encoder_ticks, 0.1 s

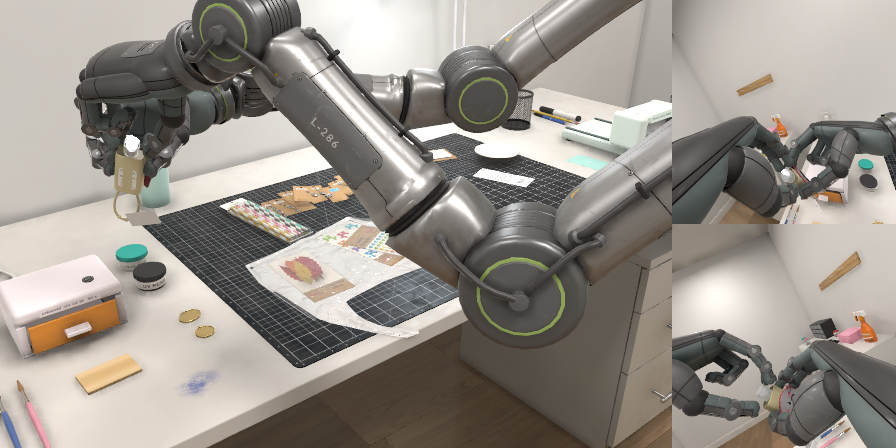R joints 47 1 55 76 -48 -4, 826 68 328, -6 93 -37, 96 16 24, 28, tips 18 29 148, 28 74 149, 7 75 149, -12 51 67, -26 50 61. L joints 40 2 95 12 -73 13, 806 86 361, 33 -31 -89, -92 10 -37, 25, tips 18 -34 148, 28 -78 149, 7 -78 149, -12 -48 78, -25 -46 71. Torso joints 852. Camera 456 776 611, 15 -88 -44, -99 -16 -2
2588,2061,2668,2907,1499,2004,28,18,29,148,28,74,149,7,75,149,-12,51,67,-26,50,61,2508,2068,3132,2186,1223,2192,25,18,-34,148,28,-78,149,7,-78,149,-12,-48,78,-25,-46,71,852

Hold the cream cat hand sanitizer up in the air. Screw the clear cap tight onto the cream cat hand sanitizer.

2588,2061,2668,2907,1499,2005,13,18,50,142,27,67,147,6,63,144,-13,51,67,-25,49,61,2533,1986,3130,1910,1113,2506,19,18,-38,148,28,-73,149,7,-73,149,-12,-47,78,-25,-46,70,852
